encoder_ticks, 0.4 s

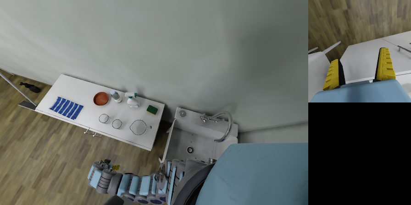R joints -14 2 -18 23 -36 -32 91, 472 228 890, 0 0 -100, 98 20 0, 92. Torso joints 520. Base. Head -62 69. Camera 246 -49 1844, 17 -32 -93, -88 -47 0
1892,2072,1846,2308,1642,1679,3087,92,520,0,0,2048,1342,2830

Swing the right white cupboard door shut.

done
